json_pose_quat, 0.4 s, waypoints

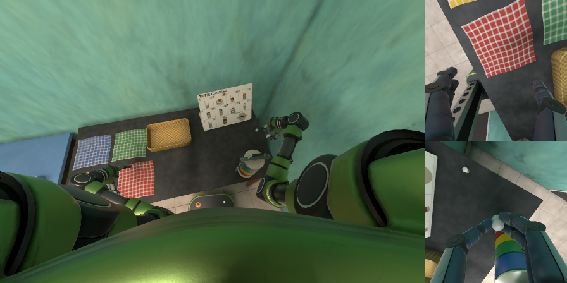R 477 -400 242, 1 0 -100, -79 -62 0, 9, tips 0 -13 145, 12 13 147, -12 13 147. L 298 471 229, 0 0 -100, 94 -35 0, 126, tips 0 75 145, 12 -74 147, -12 -74 147. Base. Camera 94 -7 1027, 43 -5 -90, -11 -99 0
{"right": {"position": [0.477, -0.400, 0.242], "rotation": [0.001, 0.899, -0.438, 0.003], "gripper": 0.009, "thumb": [0.000, -0.013, 0.145], "index": [0.012, 0.013, 0.147], "middle": [-0.012, 0.013, 0.147]}, "left": {"position": [0.298, 0.471, 0.229], "rotation": [0.000, 0.820, 0.572, 0.000], "gripper": 0.126, "thumb": [0.000, 0.075, 0.145], "index": [0.012, -0.074, 0.147], "middle": [-0.012, -0.074, 0.147]}, "base": [0.000, 0.000, 0.000]}

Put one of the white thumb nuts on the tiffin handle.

{"right": {"position": [0.381, -0.361, 0.325], "rotation": [0.001, 0.813, -0.582, 0.000], "gripper": 0.000, "thumb": [0.000, -0.003, 0.141], "index": [0.012, 0.005, 0.144], "middle": [-0.012, 0.004, 0.143]}}
